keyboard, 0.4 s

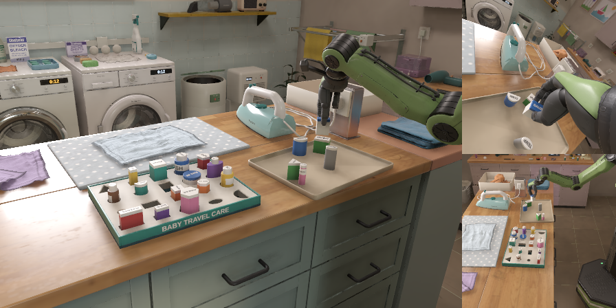R 263 336 1059, -1 100 -1, 18 1 98, 17, tips 15 31 124, 24 62 125, 6 63 125, -10 43 56. Base. Camera 467, 1 39 92, 100 -2 0

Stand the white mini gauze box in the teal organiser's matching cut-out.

> a1 x15 B 13 1 10.5
